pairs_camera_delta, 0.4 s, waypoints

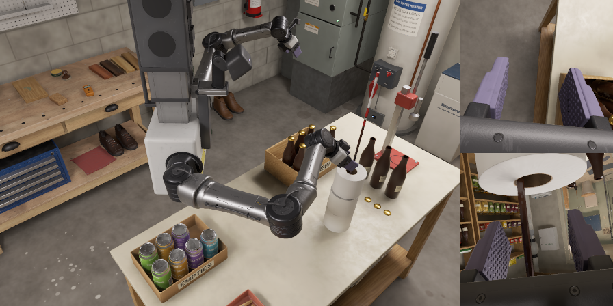R 433 26 1375, 75 39 53, -21 -63 75, 60. L 303 -489 1805, 48 40 78, 58 52 -63, 54. Base. Camera 1264, -1 -76 -65

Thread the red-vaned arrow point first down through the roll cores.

R: position x=-84 y=+0 z=-23 rotation rx=-0.7 ry=-2.4 rz=+2.8 grip=-1 | L: position x=+0 y=+0 z=+0 | base forward=+0 left=+0 turn_left=+0.0
